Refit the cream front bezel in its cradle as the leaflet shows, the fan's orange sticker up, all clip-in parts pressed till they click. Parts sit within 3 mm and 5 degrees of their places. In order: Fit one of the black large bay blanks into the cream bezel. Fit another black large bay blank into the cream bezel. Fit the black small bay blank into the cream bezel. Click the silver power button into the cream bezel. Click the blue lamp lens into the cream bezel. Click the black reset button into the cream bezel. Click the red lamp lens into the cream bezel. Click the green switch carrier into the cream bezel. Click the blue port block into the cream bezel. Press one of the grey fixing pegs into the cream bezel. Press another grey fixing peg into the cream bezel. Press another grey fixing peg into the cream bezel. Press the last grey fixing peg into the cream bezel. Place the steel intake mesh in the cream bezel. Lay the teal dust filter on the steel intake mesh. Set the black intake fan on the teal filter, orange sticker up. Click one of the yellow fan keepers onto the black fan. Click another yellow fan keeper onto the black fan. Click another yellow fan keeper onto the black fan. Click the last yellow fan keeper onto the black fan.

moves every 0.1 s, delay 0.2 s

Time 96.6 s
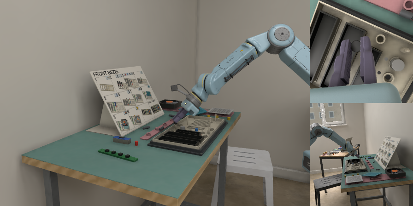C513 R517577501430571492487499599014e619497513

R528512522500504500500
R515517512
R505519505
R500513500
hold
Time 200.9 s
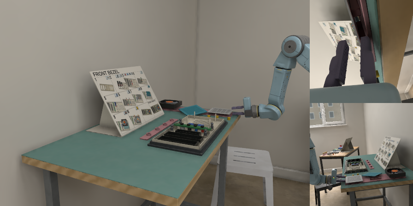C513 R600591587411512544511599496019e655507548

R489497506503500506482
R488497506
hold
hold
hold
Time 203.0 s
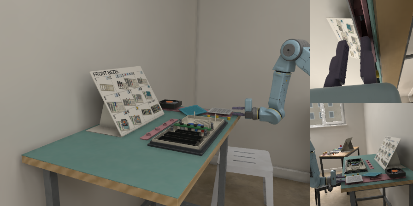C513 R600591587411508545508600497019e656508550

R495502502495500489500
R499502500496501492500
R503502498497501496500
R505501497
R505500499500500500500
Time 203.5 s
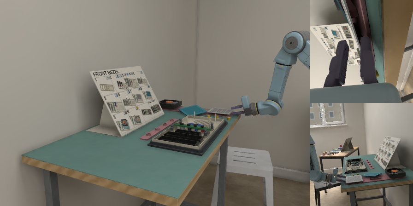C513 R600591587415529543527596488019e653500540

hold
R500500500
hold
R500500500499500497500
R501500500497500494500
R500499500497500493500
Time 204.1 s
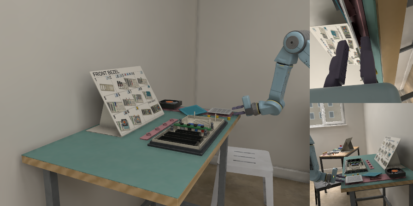C513 R601591587415530543527596488019e654499540

R498499501498500494500
R496500502498500496500
R495500503
R495500503501500502500
R496500501503500505500
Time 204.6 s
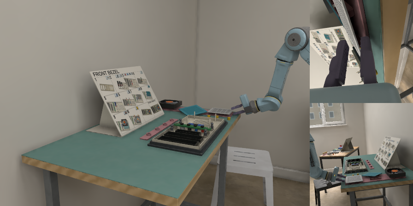C513 R601591587418540541536592483019e653496535

R496500502504500509500
R496500502506500511500
R495500503507500513500
R493500503507500513500
R493501503506500513500
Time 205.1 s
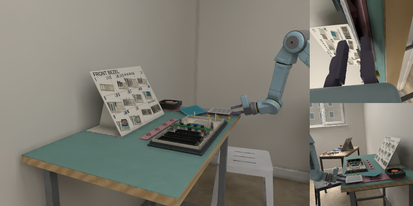C513 R600591587414525544524597490019e654502542

R497500501506500512500
R499500501505500510494
R499499501503500507500
R500498500502500504500
R500499500
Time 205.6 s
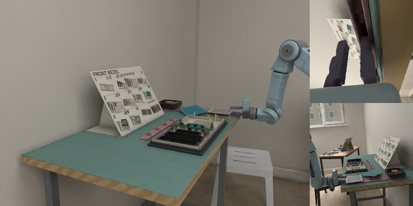C513 R598591588411503545504600500018e655510550

R500500500
hold
R500500500500500500487
hold
hold
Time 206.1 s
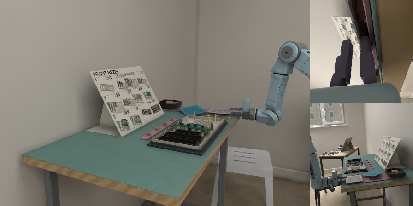C513 R598590588411499545500600502013e655511552

hold
hold
hold
hold
hold
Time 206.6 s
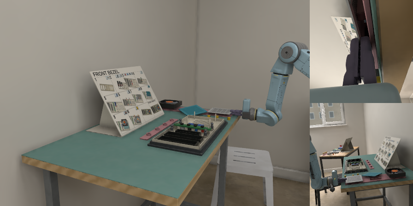C513 R598590588411499545500600502001e655511552

R503493498
R505486496499500499500
R501480491
R492478485
R482481474
R475486464
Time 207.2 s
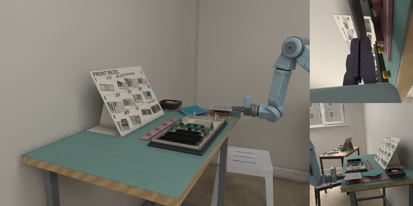C513 R598584586411501545501600501001e657506548

R472489460
R472490460
R471492460
R472493461
R472494460
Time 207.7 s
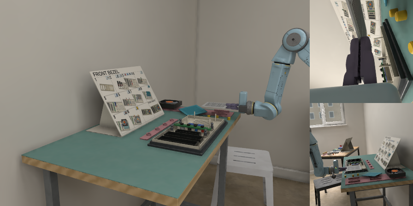C513 R582576564411500545501600501001e648498533

R472495459
R471497459
R473498461e483503482
R477504467
R483510476
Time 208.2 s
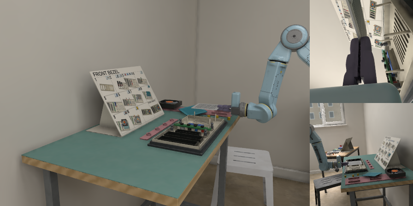C513 R568574544411500545501600501001e640496523

R491514487500499501500
R497515496
R500510500
hold
hold
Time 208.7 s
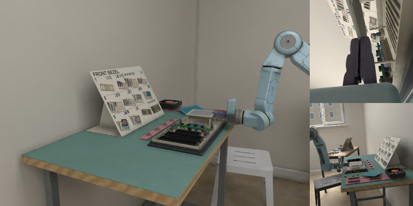C513 R562580535410500544500600501001e631503521

hold
R499502500500502500500
R499505499
R499506498501502500500
R500505500
R500505500500500500500
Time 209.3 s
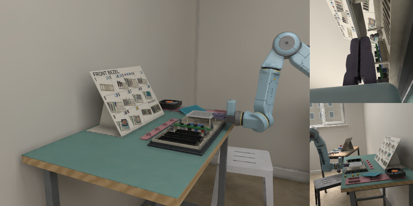C513 R562581535411500546500600501001e630504520

R499507500
R499504500
hold
hold
R499501500500500500510
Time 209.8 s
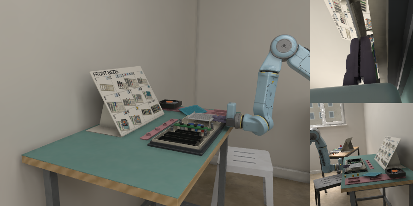C513 R562584535411499546500600501001e628506521

R499501500500500500506
R500500500
hold
R500501500499500497500
R500502500497500494500
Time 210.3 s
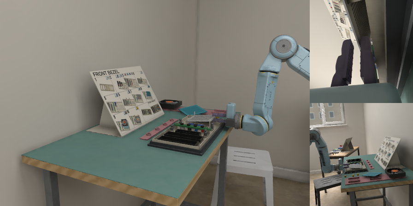C513 R562584535411499546500600501012e628507521

R501503500495500491500
R501504500494501488500
R501505499493500487500
R501504499493500486500
R502504500493500486500e514483493
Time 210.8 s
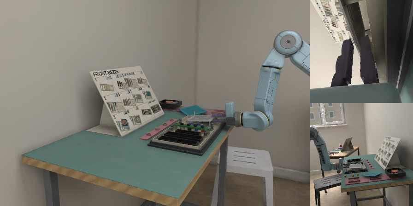C513 R562586535413517546515599493012e632499516

R501503499493500486500e514485494
R501503500493500487500
R501504499493500487500
R502504500493500487500
R502503499493500487500
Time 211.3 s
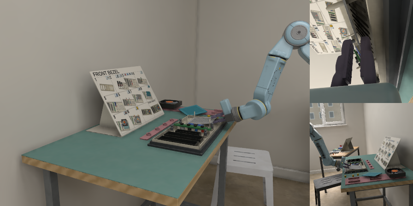C513 R562588535420541543537591482012e638493513

R503500498494500489500
R505498497495500491500
R505497498497500494500
R503498498
hold
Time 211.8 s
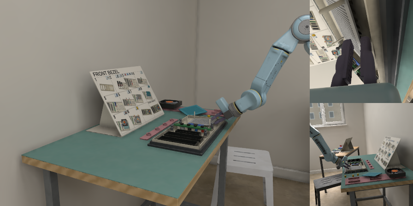C513 R564589534431562537555578472012e642488508

hold
hold
R505492498
R509483495
R509476495
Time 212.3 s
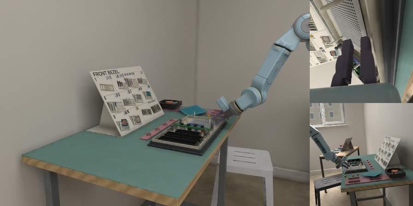C513 R565588534432564536557577471012e643487507

R504475500500501500503
R499478516502505501503
R495485533504509501503
R493494546505513501500e488508501
R493501551507514502504
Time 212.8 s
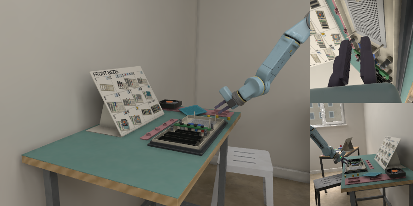C513 R567576537434562541555578470015e650480501

R492506554507515501500
R492508552507515501500
R493511552507514501500
R494515551507514500500e469528509
R494519545507513500500
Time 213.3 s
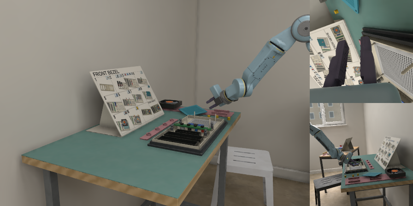C513 R563578568448554566543583466019e636491503

R495522536506510500500
R498523522503506500500
R499522508
R500513500
R500505500
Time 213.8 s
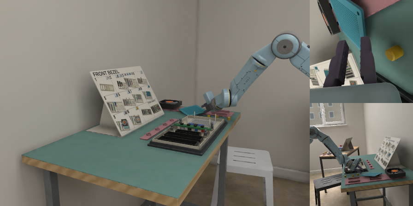C513 R561588584459549577539586466019e625503507

hold
R500500500
R500500500
R498503503501500500500
R496506505
R496505506
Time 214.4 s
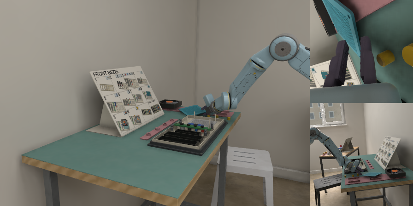C513 R561591584459549577538586466019e623506509

R497502506
R496501506500500499500
R495501506500500499495
R496502505
R497502505
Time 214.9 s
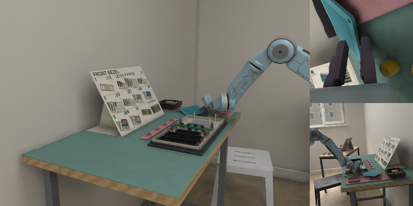C513 R559592586459548577539586467019e621508509

R498502504500500500486
hold
hold
hold
hold
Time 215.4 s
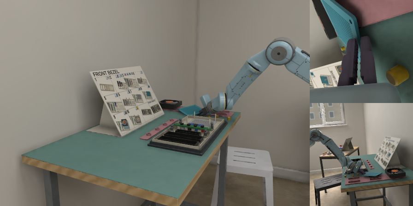C513 R558592588459548577539586467005e621509510

hold
hold
hold
R501500500502500502500
R500496500505499505500
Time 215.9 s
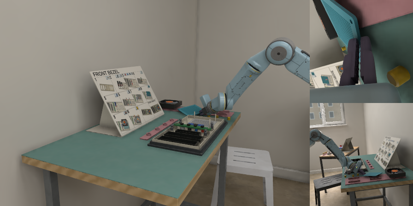C513 R558592588459548577538586467004e621509510

R500492500506498507500
R499489500507498508500
R499489500508499509500e504499508
R499489500508499509500e503500507
R500489500507499509500
